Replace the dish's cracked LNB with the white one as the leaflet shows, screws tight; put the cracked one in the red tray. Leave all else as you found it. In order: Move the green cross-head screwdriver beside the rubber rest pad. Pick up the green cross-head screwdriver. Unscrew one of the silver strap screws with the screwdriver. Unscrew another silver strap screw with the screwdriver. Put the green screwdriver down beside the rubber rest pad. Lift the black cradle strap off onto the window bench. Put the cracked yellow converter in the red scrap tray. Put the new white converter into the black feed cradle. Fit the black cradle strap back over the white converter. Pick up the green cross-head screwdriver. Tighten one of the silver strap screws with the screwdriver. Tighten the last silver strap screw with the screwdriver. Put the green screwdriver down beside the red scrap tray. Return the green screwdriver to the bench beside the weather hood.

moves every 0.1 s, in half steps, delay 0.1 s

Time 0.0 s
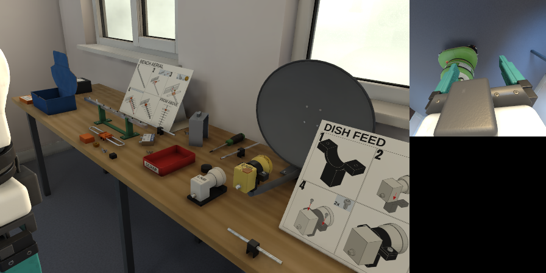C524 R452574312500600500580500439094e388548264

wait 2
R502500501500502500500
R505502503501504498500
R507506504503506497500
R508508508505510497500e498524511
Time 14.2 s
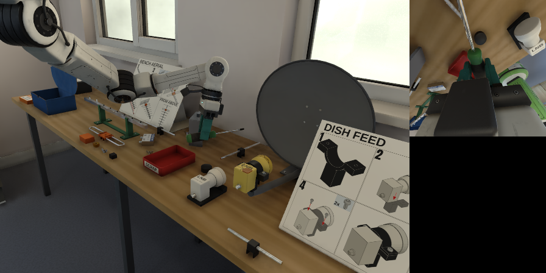C524 R503606487481597484528489404033e433567504

R482506459503426528500e503494503
R489504470503450520500e500490508
R492502483501470512500e499492506
Re499496502
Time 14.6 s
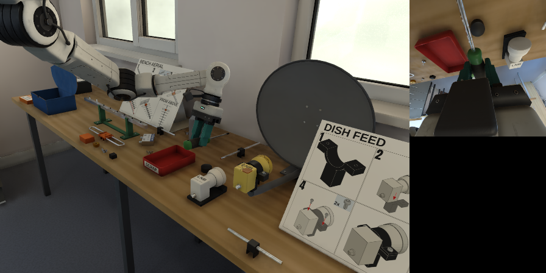C524 R500608479474593474569499428033e434565505

hold
hold
B497500500
B486500500
R500498498 B472500501
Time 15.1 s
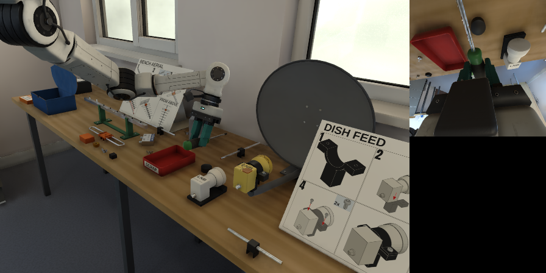C524 R499608479474593473571500430033e433565505

B460500501
B451499501
B446499502
B445500502
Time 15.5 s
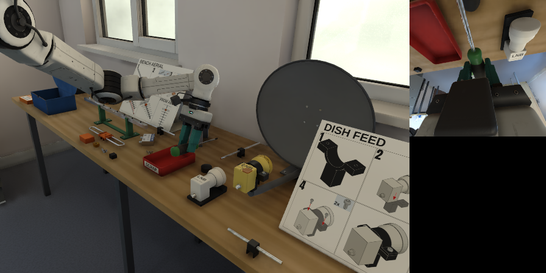C524 R489608465474593473571500430033e423565491

B448500501
B456499501
B468499501
B482500500
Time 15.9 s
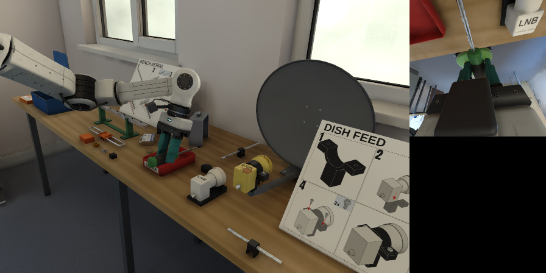C524 R475608448474593473572500430033e409565474

hold
hold
hold
hold
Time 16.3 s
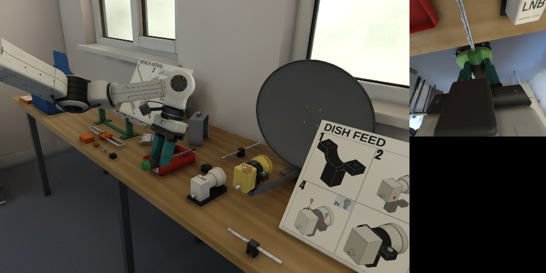C524 R472608445474593473572500430033e406565470

hold
R500530500e497494505 B500500500
R502562500e498488509
R502580500e501484512
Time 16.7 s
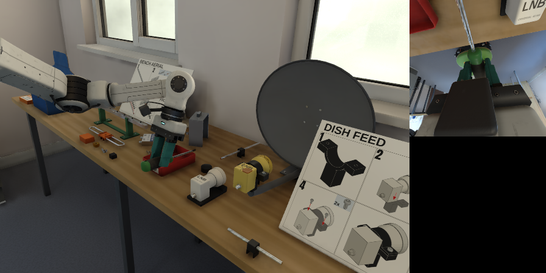C524 R472610444474593473572500430033e406564471

R502584501e503492505
R500574502e502508493
R500558500e501516487
R500536498
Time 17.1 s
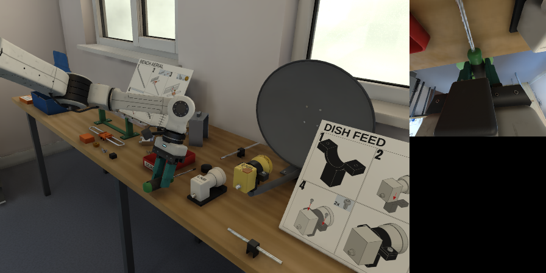C524 R472627445473593473572500430033e407563471

R500518498502500500523
R500506500
hold
R500502500500500500500
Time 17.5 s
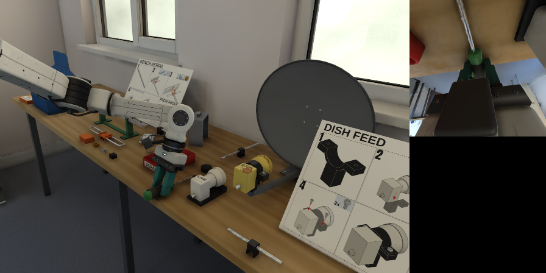C524 R472632444474593473572500430033e407565470

hold
hold
hold
hold
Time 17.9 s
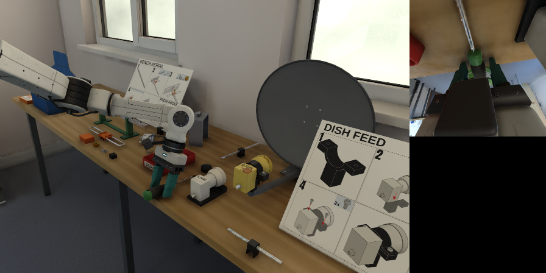C524 R472633444474593473572500430055e407565470

hold
hold
R498498500512500489500
R498498499525500476500
R498500499535500465500
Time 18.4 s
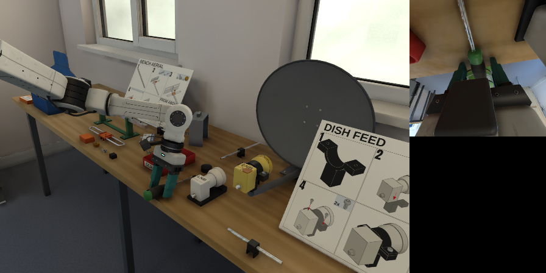C524 R472633445479595479572500430056e405565470

R500500498540500462500
R500498500545500456500e446500517
R498494500549500453500
R499494502549500453500
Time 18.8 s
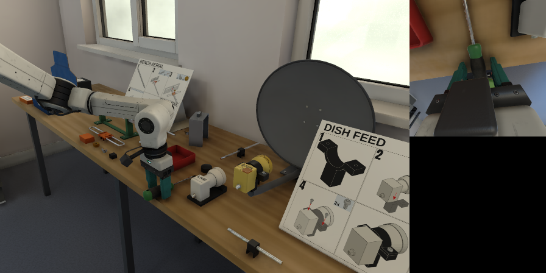C524 R472632444509599509572500430056e393567473

R502492501549500453500
R502494501550500453500
R503494503550500451500e483516490
R505494505550500451500
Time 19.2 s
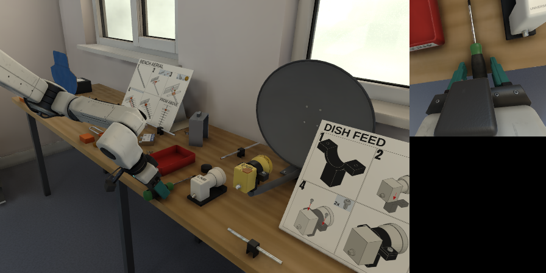C524 R472631445541581542572500430056e385569473

R506494507550500453500
R503496505550500453500
R503498505549500453500e515530470
R503502505544500459500
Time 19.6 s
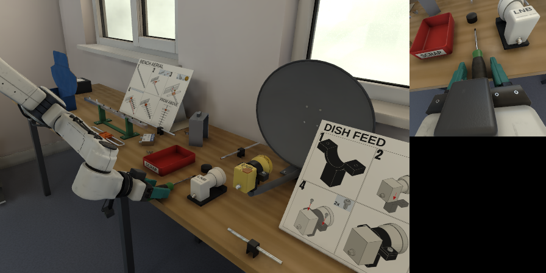C524 R473630446561548563571500430056e384574469

R503504503539500464500
R500502502529498475500
R500502500519498483460
R500502500508500492460
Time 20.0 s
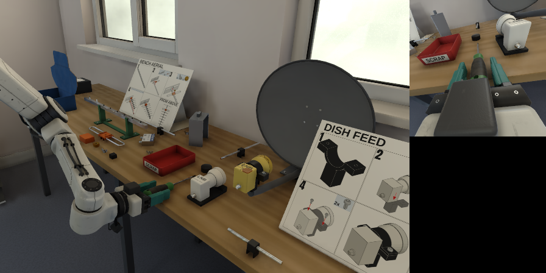C524 R474630446569510571572500430056e387580463

R500500500503500497460
hold
R500500500500500502500
R500500500500500502460
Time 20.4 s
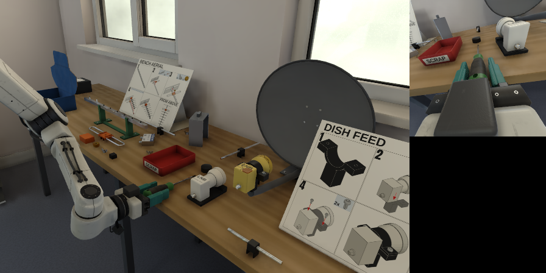C524 R474631446570507571572500430042e388581461

R499500502500500500462
hold
hold
hold
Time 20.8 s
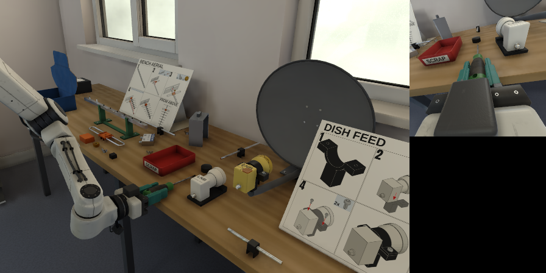C524 R474630446570507571571500430033e388581462

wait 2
R498478499496500507500
R497452495493500514500
R498424492490502525500e498458544
R500406490486504538500e501446549
